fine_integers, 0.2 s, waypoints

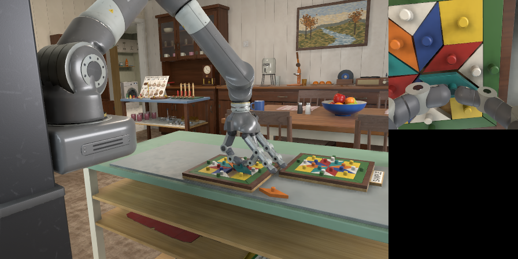R 531 -136 51, -1 -3 -100, -5 -100 3, 4, tips 0 -15 158, 30 126 155, 0 12 160, -30 126 156. Base. Camera -268 -619 357, 75 64 -19, 64 -77 -4
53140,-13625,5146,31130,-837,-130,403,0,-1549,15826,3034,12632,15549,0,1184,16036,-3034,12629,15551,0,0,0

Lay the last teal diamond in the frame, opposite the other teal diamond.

53116,-13900,3893,31150,-610,-186,0,0,-988,15517,3034,12631,15565,0,504,15649,-3034,12630,15570,-62,0,2
